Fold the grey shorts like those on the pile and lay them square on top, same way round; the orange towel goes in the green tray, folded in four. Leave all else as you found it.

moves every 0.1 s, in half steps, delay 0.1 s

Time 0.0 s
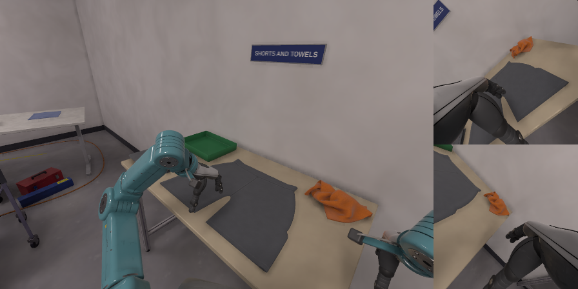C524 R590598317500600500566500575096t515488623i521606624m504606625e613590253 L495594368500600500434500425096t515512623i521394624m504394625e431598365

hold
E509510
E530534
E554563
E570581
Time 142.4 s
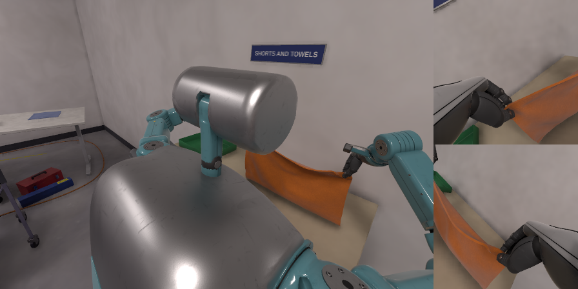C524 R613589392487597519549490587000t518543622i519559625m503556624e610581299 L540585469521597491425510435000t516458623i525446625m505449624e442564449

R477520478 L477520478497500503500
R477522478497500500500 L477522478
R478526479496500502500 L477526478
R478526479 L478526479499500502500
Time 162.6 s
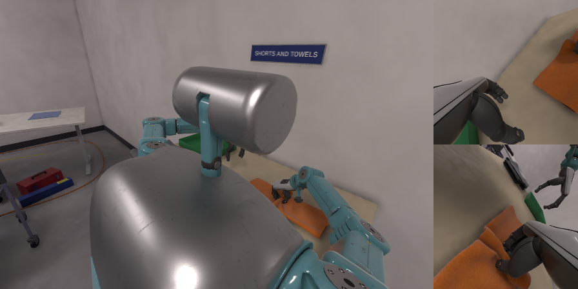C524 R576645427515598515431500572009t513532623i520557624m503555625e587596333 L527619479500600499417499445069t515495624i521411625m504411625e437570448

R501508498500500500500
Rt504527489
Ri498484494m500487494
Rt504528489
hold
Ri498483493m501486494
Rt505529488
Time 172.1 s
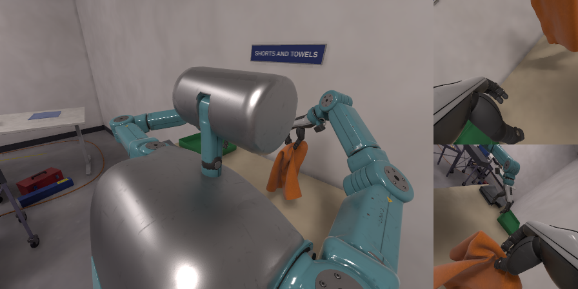C524 R576576426508598517431494572007t515531625i521554626m502552628e588560339 L505602468507600505417509445068t515495624i521412625m504412625e411566434

hold
hold
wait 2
B500503500
B499510500
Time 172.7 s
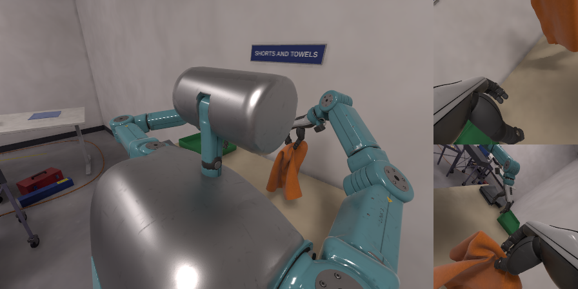C524 R576576426508598517431493572007t515531625i521554626m502552628e588560339 L505602468507600505417509445068t515495624i521412625m504412625e411566434

B497518500
B496527500
B496534500
B495541500
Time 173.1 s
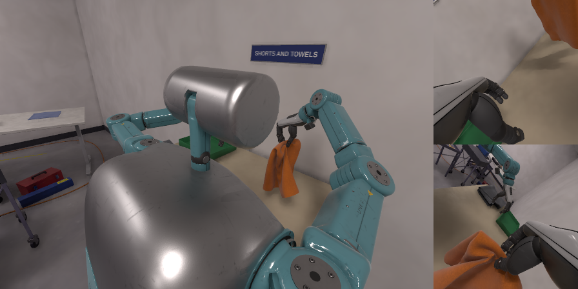C524 R569575432508598517431493572007t515531625i521554626m502552628e583560344 L498602474507600505417509445068t515495624i521412625m504412625e406566439

R499500502 B494548500
B493554500
B493558500
B492562500
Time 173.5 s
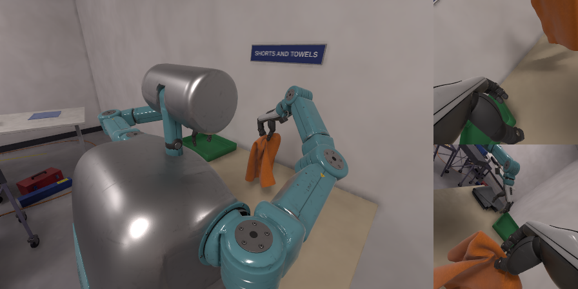C524 R552575447508598517431493572007t515531625i521554626m502552628e567560358 L481602490507600505417509445068t515495624i521412625m504412625e390566454

B492565500
B492567500
B491567500
B491567499
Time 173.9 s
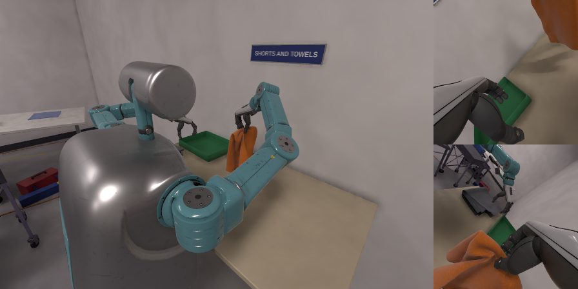C524 R530575468508598517431494572007t515531625i521554626m502552628e546560378 L459602510507600505417509445068t515495624i521412625m504412625e369566473

B492566499
B492563500
B492559500
B493555500
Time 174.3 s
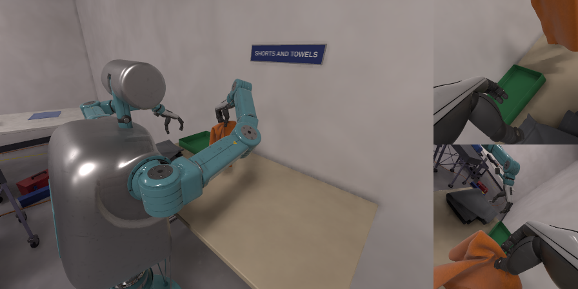C524 R508576487508598517431494572007t515531625i521554626m502552628e523560398 L437602530507600505417509445068t515495624i521412625m504412625e347566493

B494550500
B495544500
B495537500
B496529500
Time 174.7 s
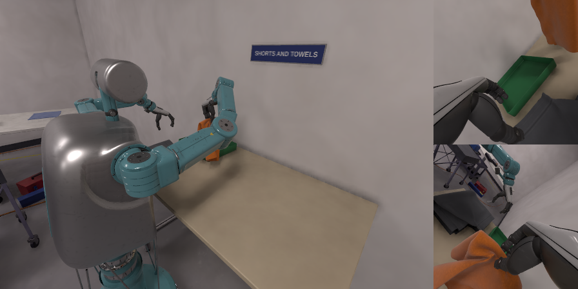C524 R492576502509598517431494572007t515531625i521554626m502552628e506560413 L421602544507600505417509445068t515495624i521412625m504412625e330566509

B497521500
B498513500
hold
hold
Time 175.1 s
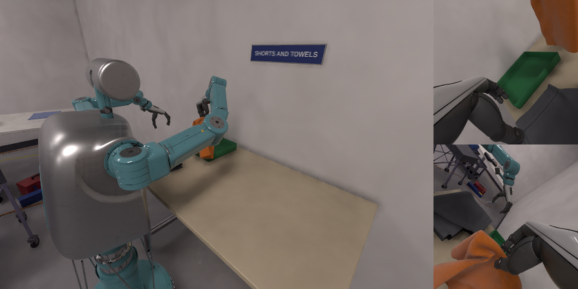C524 R486576508509598517431494572007t515531625i521554626m502552628e499560420 L415602550507600505417509445068t515495624i521412625m504412625e322566516

hold
hold
hold
hold
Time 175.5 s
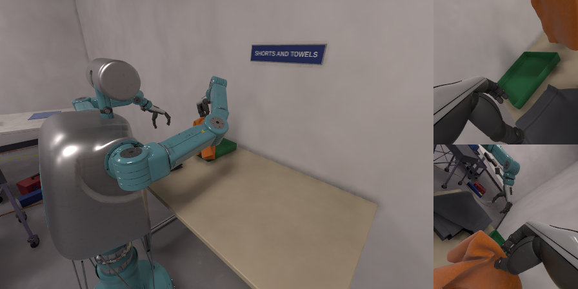C524 R486576507508598517431494572007t515531625i521554626m502552628e499560420 L415602549507600505417509445068t515495624i521412625m504412625e322566516

hold
hold
R501500498
R504500495 B500501502
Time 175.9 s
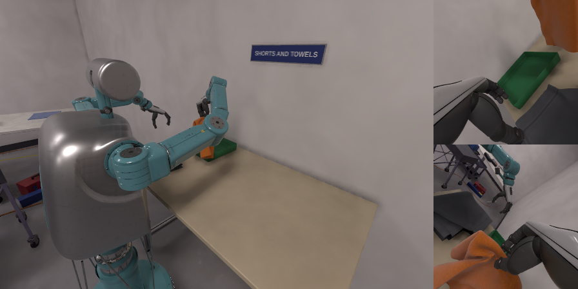C524 R486576507508598517431494572007t515531625i521554626m502552628e499560420 L415602549507600505417509445068t515495624i521412625m504412625e322566516

R508500491500502500500 B500502503
R509500489 B501503504
R512498486500502500500 B501504506
R516498482500504500500 B501504507
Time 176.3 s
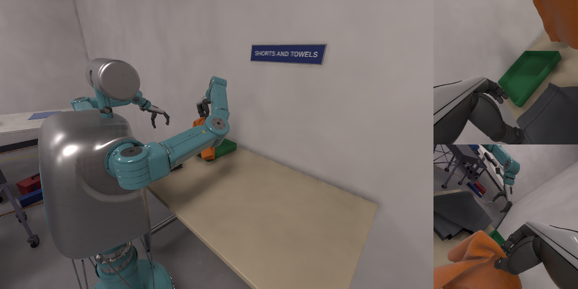C524 R486576507509598517431493572007t515531625i521554626m502552628e500560420 L413602550507600505418509444068t515495624i521412625m504412625e321566516

R518500479 B501505508
R521500476500504500500 B501506509
R523500475499504501500 B501507510
R523500472499504501500 B502508511
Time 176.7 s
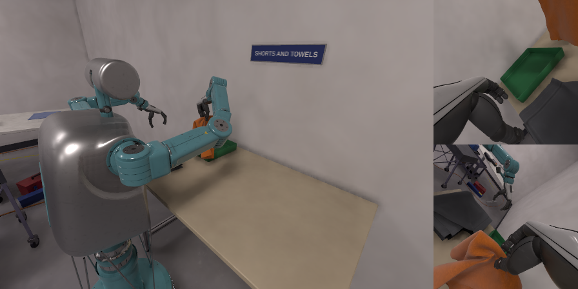C524 R486576507509598517431493572007t515531625i521554626m502552628e502562421 L408602553507600506419509442068t515495624i521412625m504412625e316566516

R527500468500506500500 B502508513
R530500465500506500500 B502509514
R532500461500506500500 B501510515
R533498460500506500500 B502510516
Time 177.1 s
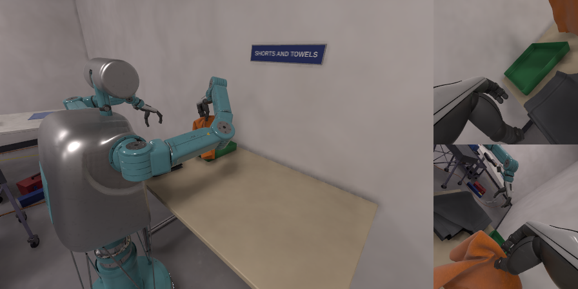C524 R486576507508598517431493572007t515531625i521554626m502552628e505564422 L400602557507600506421509439068t515495624i521412625m504412625e310566516

R535498459499506499500 B502511517
R540500455497508500500 B502512517
R539500451499508501500e531506451 B502512518
R540500449500508500500 B502512519
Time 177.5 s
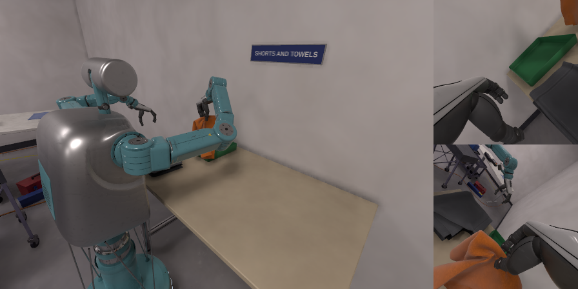C524 R486575507509598517431494572007t515531625i521554626m502552628e507567424 L388602562506600506425509435068t515495624i521412625m504412625e301566516

R544500450500508500500 B503513520
R545500448498508501500 B503514521
R544500447498508501500 B502514521
R547500444500508500500 B502514522
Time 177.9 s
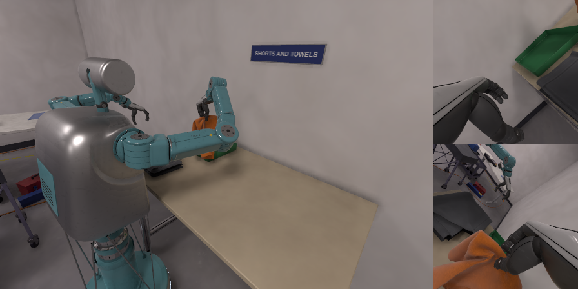C524 R486576508508598517431493572007t515531625i521554626m502552628e509569426 L375602566506600506429509430068t515495624i521412625m504412625e291566515

R550498440500510500500 B503515522
R549500442497510500500 B503515523
R547500443497510500500 B503515523
R549500438500510500500e521502433 B503515523
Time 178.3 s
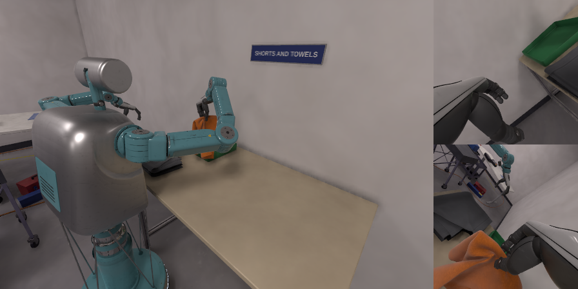C524 R486576508508598517431494572007t515531625i521554626m502552628e509571428 L360602571506600507434509425068t515495624i521412625m504412625e280566514

R552500438500508500500 B503516524
R553500439500508500500 B503516524
R550500440498510501500 B503516524
R552500439498510501500 B502516524
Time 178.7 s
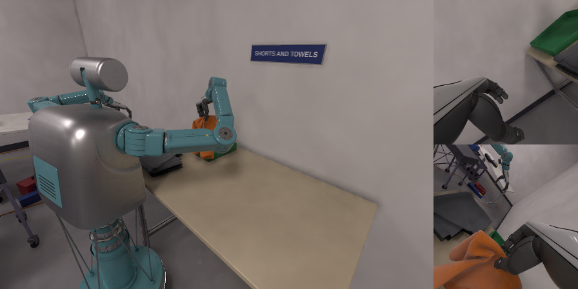C524 R485576508508598517430493571007t515531625i521554626m502552628e508572429 L343602574505600507440509420068t515495624i521412625m504412625e268566511

R552500438499510498500 B502516524
R552498437499510498500 B503516524
R551498439500510500500 B503516524
R551500441498510501500 B503515524
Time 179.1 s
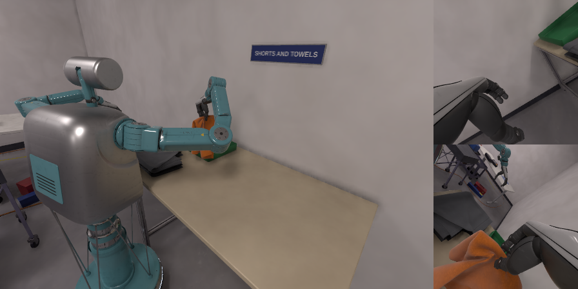C524 R485575508508598517430493571007t515531625i521554626m502552628e505572429 L326602576504600508446509416068t515495624i521412625m504412625e255566507

R548500439498510501500 B503515523
R550500440500510500500 B503515523
R549500442500508500500 B503515523
R546500444500508500500 B502515522
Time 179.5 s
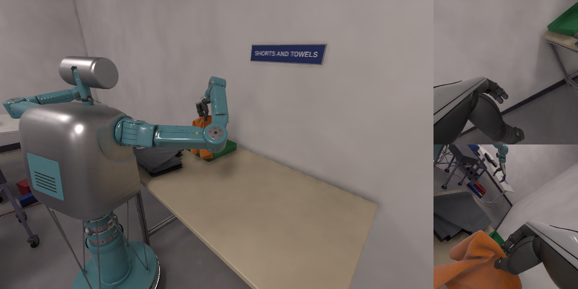C524 R485576508508598517430493571007t515531625i521554626m502552628e501571428 L310602576504600508453509412068t515495624i521412625m504412625e244566503

R547500445498510501500 B502514521
R546500446497510499500 B503513521
R546500450499508498500 B503513520
R543500452500508500500 B502513519
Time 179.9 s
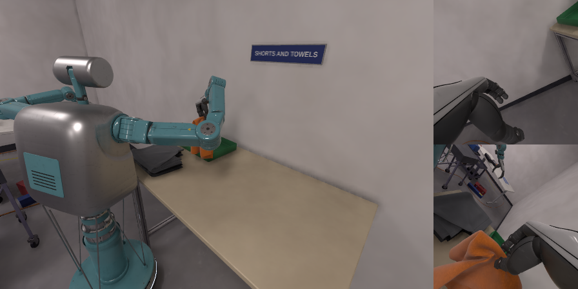C524 R485575509508598517430494571007t515531625i521554626m502552628e495568426 L295602576503600508459509409068t515495624i521412625m504412625e234566498

R539500450500508500500 B502513519
R538500453500506500500 B502512518
R538500458500506500500 B502511517
R535500460498508501500 B502510516
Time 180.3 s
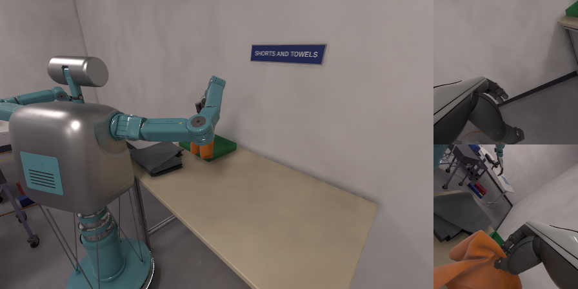C524 R484575509508598517430493571007t515531625i521554626m502552628e488561424 L281602575503600508464509407068t515495624i521412625m504412625e225566494

R531500461 B502510515
R530500464500506500500 B502510514
R530498468500506500500 B502509513
R526498470500506498500 B501508512
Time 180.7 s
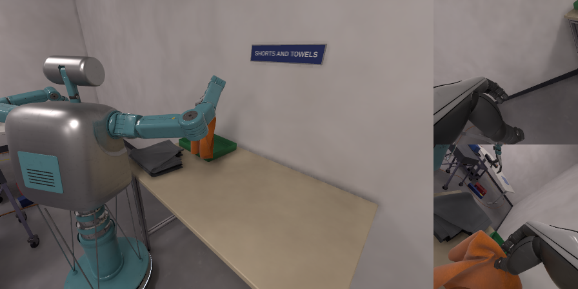C524 R484575509508598517430493571007t515531625i521554626m502552628e481556423 L271602573502600509468509406068t515495624i521412625m504412625e219566490

R525500472 B501507511
R522500475500504500500 B501506510
R519500480 B501505509
R515500481500504500500 B501505507
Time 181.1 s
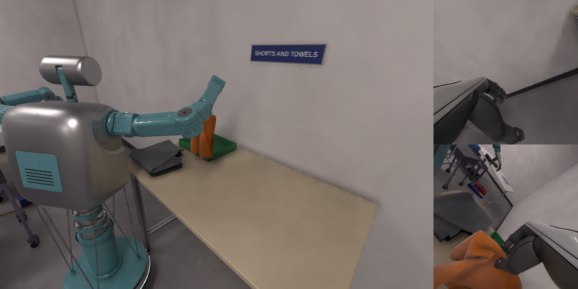C524 R484575509508598517430494571007t515531625i521554626m502552628e476554424 L264602572502600509471509405068t515495624i521412625m504412625e214566486

R513500483 B501504506
R510500488 B501503505
R509500492 B501502503
R505500495500502500500 B500502502
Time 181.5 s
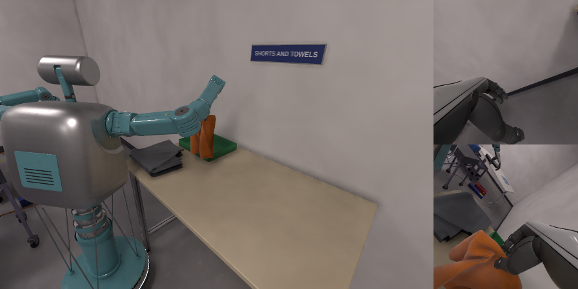C524 R484575509508598517430493571007t515531625i521554626m502552628e474553425 L260602571502600509473509404068t515495624i521412625m504412625e211566484

hold
R500500498
hold
hold
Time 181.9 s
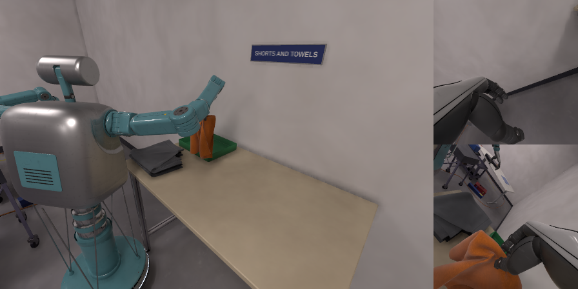C524 R484576509508598517430493571007t515531625i521554626m502552628e473553425 L259602571502600509473509404068t515495624i521412625m504412625e211566484

hold
hold
E496499
E477496
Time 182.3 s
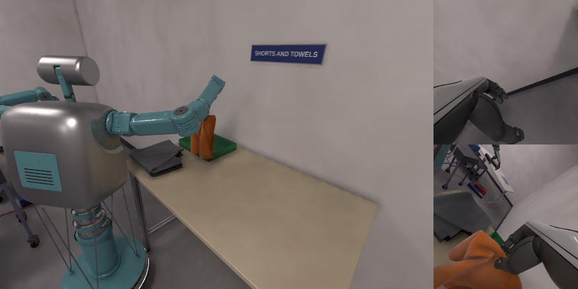C524 R484576509508598517430493571007t515531625i521554626m502552628e473553425 L259602571502600509473509404068t515495624i521412625m504412625e211566484

E446491
E414486
E395483
E394482
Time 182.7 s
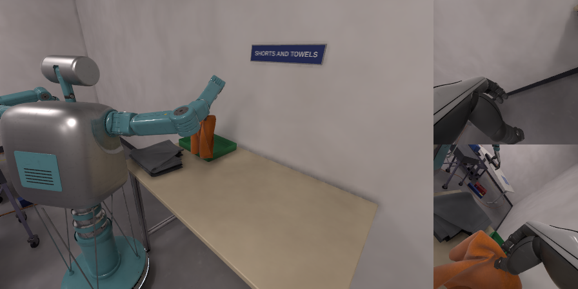C524 R484576509508598517430493571007t515531625i521554626m502552628e473553425 L259602571502600509473509404068t515495624i521412625m504412625e211566484

E413485
E445491
hold
hold
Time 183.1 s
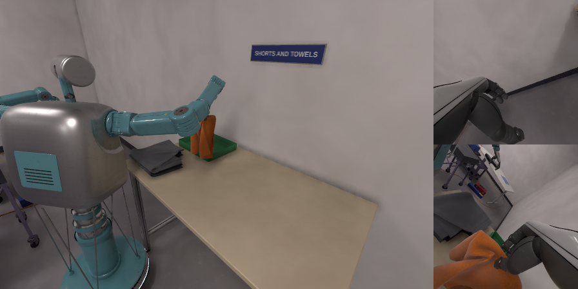C524 R484576509508598517430493571007t515531625i521554626m502552628e473553425 L259602571502600509473509404068t515495624i521412625m504412625e211566484

hold
hold
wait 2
R511496500
R524494499
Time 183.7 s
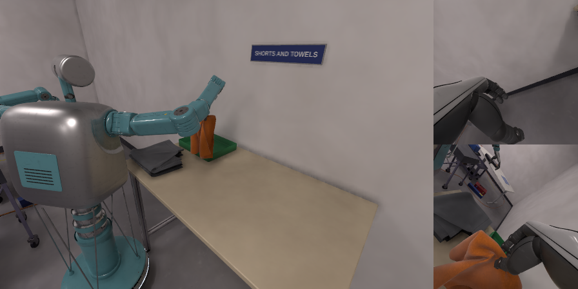C524 R484576509508598517430493571007t515531625i521554626m502552628e473553425 L259602571502600509473509404068t515495624i521412625m504412625e211566484

R533492499
R537492500
R542492503501502499500
R545494506
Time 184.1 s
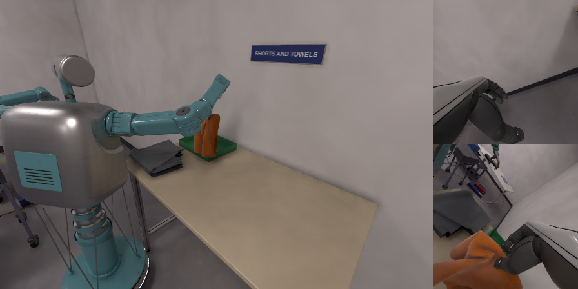C524 R491574509508598517430493571007t515531625i521554626m502552628e475554429 L259602571502600509473509404068t515495624i521412625m504412625e211566484

R545496511
R545498517
R544502524
R541508527
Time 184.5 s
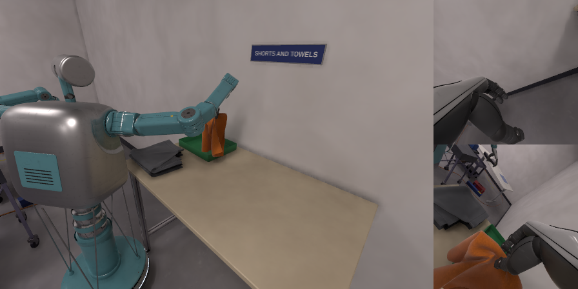C524 R500573511508598518430493571007t515531625i521554626m502552628e478558438 L259602571502600509473509404068t515495624i521412625m504412625e211566484

R540514528
R538518530500502497500
R535520532
R534520531
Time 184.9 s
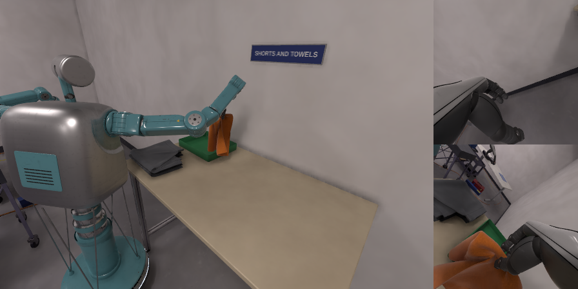C524 R509576517508598518431492572007t515531625i521554626m502552628e480566455 L259602571502600509473509404068t515495624i521412625m504412625e211566484

R530522530
R526522528
R521518524
R517514517
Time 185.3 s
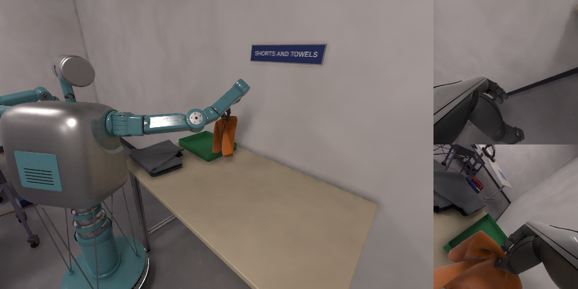C524 R515581524509598518431493572007t515531625i521554626m502552628e478566467 L259602571502600509473509404068t515495624i521412625m504412625e211566484

R510508510
hold
hold
hold
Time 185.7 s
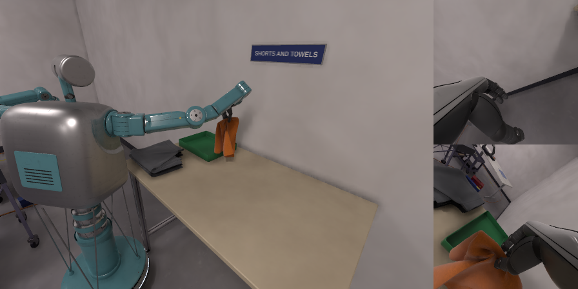C524 R518583526509598518431493572007t515531625i521554626m502552628e477564471 L259602571502600509473509404068t515495624i521412625m504412625e211566484

R496506507499500499500
R492512514497500497500
R487516518496500499500
R486516517497500497500
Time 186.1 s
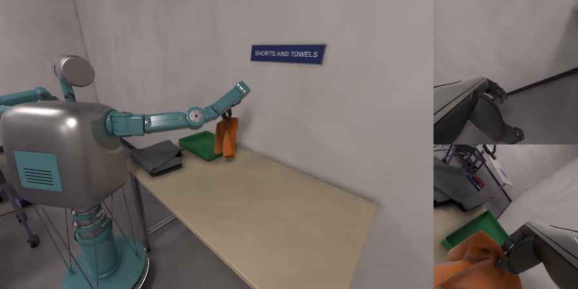C524 R517584528510598517431495572007t515531625i521554626m502552628e477566471 L259602571502600509473509404068t515495624i521412625m504412625e211566484

R484518518497500497500
R484518518497500497500
R483516520496500496500
R482516521496500496500
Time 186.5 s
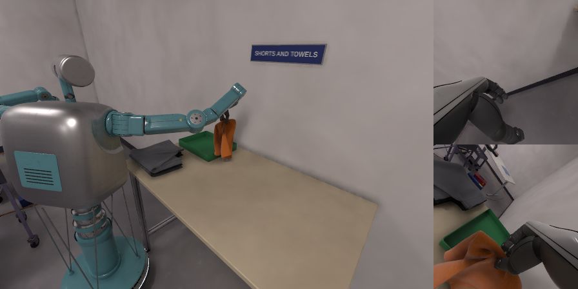C524 R514588531513598515431498572007t515531625i521554626m502552628e478569470 L259602571502600509473509404068t515495624i521412625m504412625e211566484

R480516523496500496500
R482516524496500496500
R482514524494500494500
R480516523493500496500
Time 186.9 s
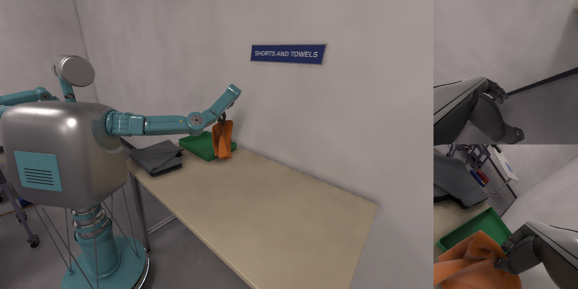C524 R510592536516598511431503572007t516531626i521554626m502551628e477572470 L259602571502600509473509404068t515495624i521412625m504412625e211566484

R480516523493500496500
R480516523496500496500
R480518523496500496500
R482518521494500494500
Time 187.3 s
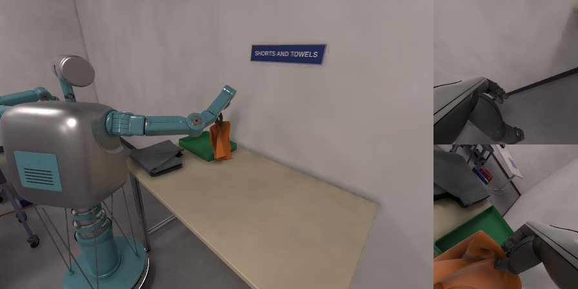C524 R506595541519598507431509572007t516531626i521553626m502551628e477574473 L259602571502600509473509404068t515495624i521412625m504412625e211566484

R482516521494500494500t503537484
R482518521496500496500
R483518520496500496500
R484518518496500496500
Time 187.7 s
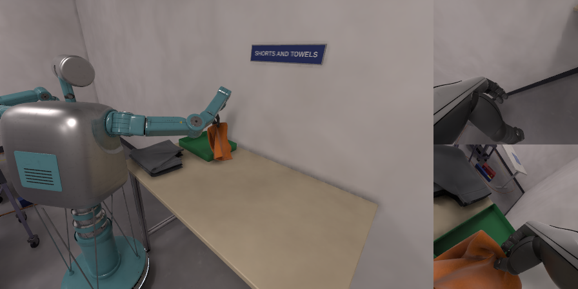C524 R502599546523597503431514571007t516530626i521553626m502551627e476576475 L259602571502600509473509404068t515495624i521412625m504412625e211566484

R483518517496500496500
R483518517496500496500
R484516516496500496500
R487516513496500496500
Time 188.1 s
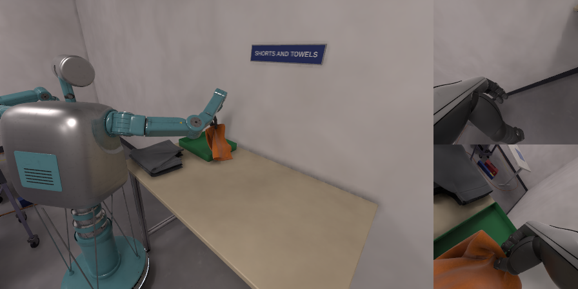C524 R498603549526597500432518571007t516530626i521553626m502551627e475578477 L259602571502600509473509404068t515495624i521412625m504412625e211566484

R492510508
hold
hold
hold
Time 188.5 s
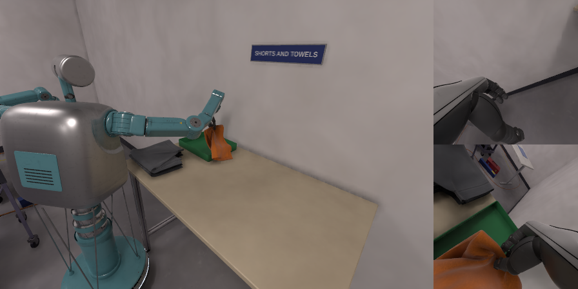C524 R497605551528596499432521570007t516530626i521553625m502551627e474579478 L259602571502600509473509404068t515495624i521412625m504412625e211566484

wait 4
R497506506499500499500
R493512513497500497500
R490516516497500497500
R492516514497502497500
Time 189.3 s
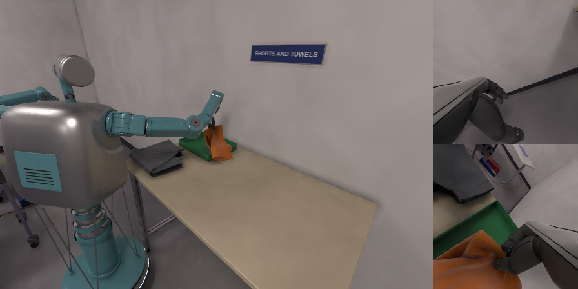C524 R496607553529596498432522570007t516530626i521553625m502551627e474580479 L259602571502600509473509404068t515495624i521412625m504412625e211566484

R490518516496500496500
R489518517496500496500
R489518517
R489520517497500497500
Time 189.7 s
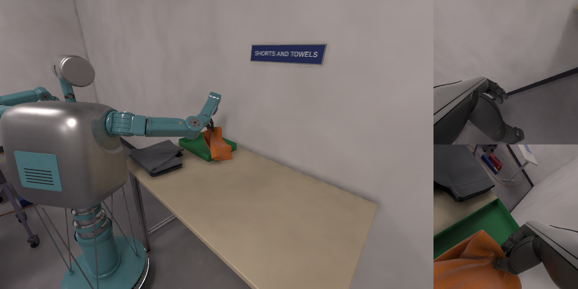C524 R494611556531595495433525570007t516530626i521553625m502551627e472581482 L259602571502600509473509404068t515495624i521412625m504412625e211566484

R487522518496500496500
R486520520496500496500
R486520520496500496500
R489520520
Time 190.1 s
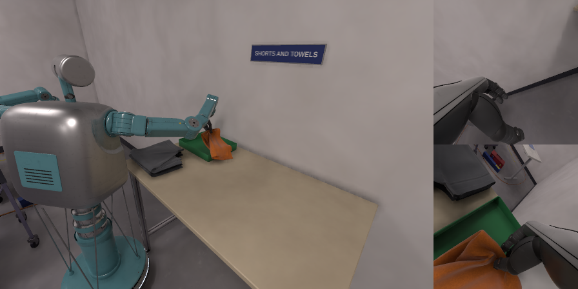C524 R491616560533594493433529569006t516530626i521553625m502551627e470582486 L259602571502600509473509404068t515495624i521412625m504412625e211566484

R487522521497500497500
R484522521496500496500
R483522523
R486522520497500497500
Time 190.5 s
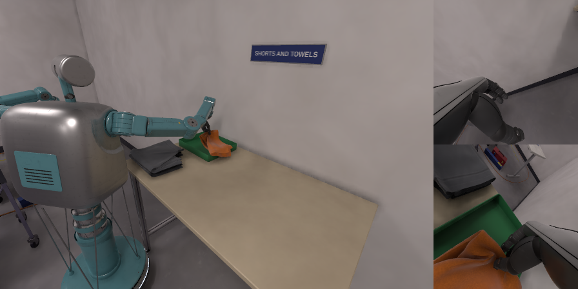C524 R488620564535593491434532568006t516530626i521553625m502550627e468584490 L259602571502600509473509404068t515495624i521412625m504412625e211566484

R486522520497500497500
R484522521497500497500
R484522521496500496500
R484522521
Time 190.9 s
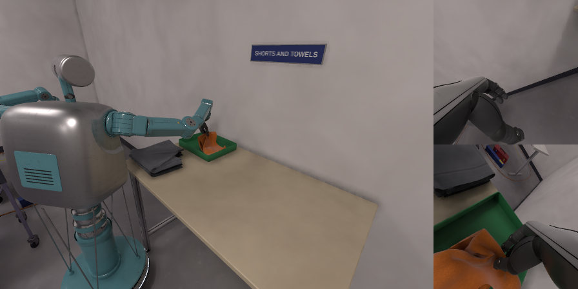C524 R485625569537592489435534567006t516530626i521552625m502550627e464585494 L259602571502600509473509404068t515495624i521412625m504412625e211566484

R486522520499502496500
R484522518499500496500
R484522518497500497500
R486520520497500497500
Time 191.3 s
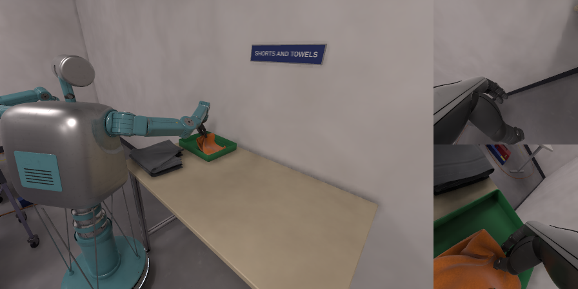C524 R482630573539591487436537567006t516530626i521552625m502550627e461586498 L259602571502600509473509404068t515495624i521412625m504412625e211566484

R487520518497500497500
R487520516497500497500
R486518514497500497500
R487518516
